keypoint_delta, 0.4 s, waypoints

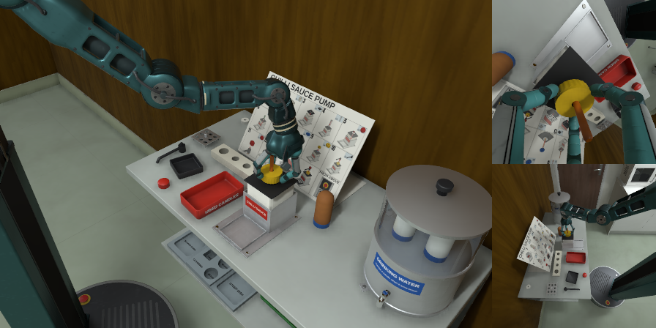R 76 733 885, -22 96 15, -82 -27 51, 54, tips 0 -35 152, 31 18 152, -30 18 152. Base. Camera 907, 0 62 78, 100 -1 0

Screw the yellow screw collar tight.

R474501485494497510607504549t500516495i481489493m520489492 B500500500
